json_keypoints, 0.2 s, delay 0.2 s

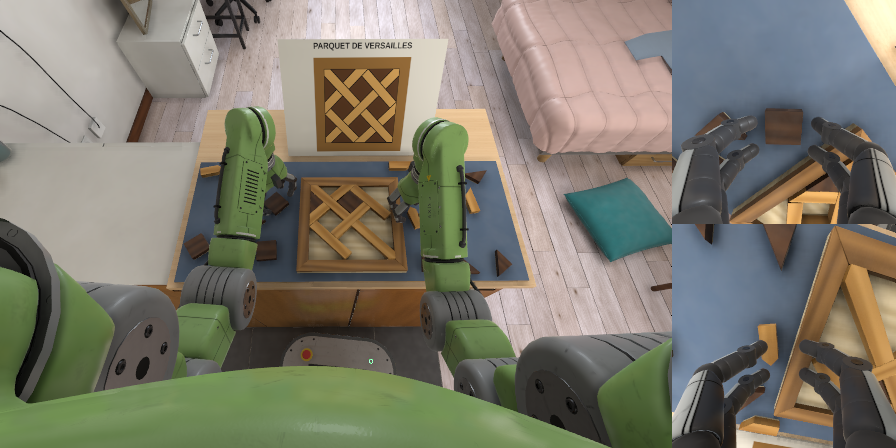R 478 -144 65, 0 0 -100, -37 93 0, 34, tips 19 -25 147, 18 25 147, -18 25 147, -18 -25 147. L 488 205 54, 0 0 -100, 79 -62 0, 59, tips 18 38 147, 18 -38 146, -18 -37 147, -18 37 147. Base. Head 5 64. Camera 94 6 752, 43 4 -90, 9 -100 0
{"right": {"points": [478.7, -144.0, 184.9, 488.7, -169.4, 64.9, 468.3, -118.9, 64.9], "thumb": [18.9, -25.3, 146.6], "index": [18.4, 25.1, 146.7], "middle": [-18.4, 25.5, 147.2], "ring": [-18.4, -25.3, 146.7]}, "left": {"points": [487.6, 205.4, 174.2, 519.1, 180.9, 54.3, 456.7, 230.0, 54.1], "thumb": [18.4, 37.7, 146.9], "index": [18.4, -37.7, 146.3], "middle": [-18.4, -37.3, 146.7], "ring": [-18.4, 37.3, 146.5]}, "base": [0.0, 0.0, 0.000], "head": [0.095, 1.122]}

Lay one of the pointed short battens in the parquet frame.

{"right": {"points": [477.6, -171.7, 173.8, 488.6, -196.7, 53.8, 466.4, -146.8, 53.8], "thumb": [19.0, -25.4, 146.6], "index": [18.4, 25.7, 146.6], "middle": [-18.4, 25.6, 147.1], "ring": [-18.4, -25.4, 146.6]}, "left": {"points": [487.8, 205.6, 174.0, 519.3, 180.9, 54.1, 456.9, 230.1, 54.0], "thumb": [18.4, 37.0, 146.9], "index": [18.4, -37.9, 146.2], "middle": [-18.4, -37.7, 146.7], "ring": [-18.4, 37.8, 146.5]}, "base": [0.1, -0.1, 0.000]}
